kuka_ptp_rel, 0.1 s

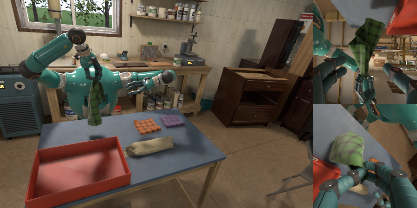R joints 147 51 -59 76 135 -110 -53, 418 -20 357, -23 32 -92, -63 67 39, 0, tips 0 -6 143, 12 6 145, -12 7 145. L joints 109 96 -57 103 -12 69 23, 448 154 287, -14 -93 -34, 99 -15 1, 67, tips 0 43 145, 12 -42 146, -12 -42 146. Torso joints 320. Base. Camera 1330 -113 689, -79 40 -46, 40 91 11

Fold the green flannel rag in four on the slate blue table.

R: PTP_REL {A1 -1.24, A2 0.54, A3 0.32, A4 -0.21, A5 1.87, A6 0.90, A7 2.08}
L: GRIP(67.4)
